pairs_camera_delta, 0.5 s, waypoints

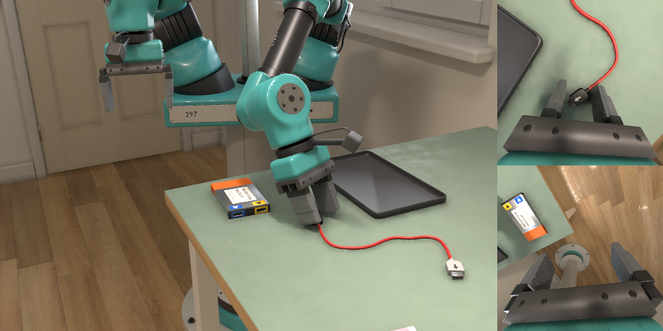R -193 -113 1023, 5 96 27, -99 7 -8, 94. L 115 74 955, 35 93 9, -66 31 -68, 44. Camera 465, -4 -92 -39

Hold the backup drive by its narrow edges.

R: position x=+105 y=+75 z=+1 rotation rx=-8.0 ry=-5.9 rz=-3.9 | L: position x=+5 y=+1 z=-4 rotation rx=+11.8 ry=-5.8 rz=+11.3
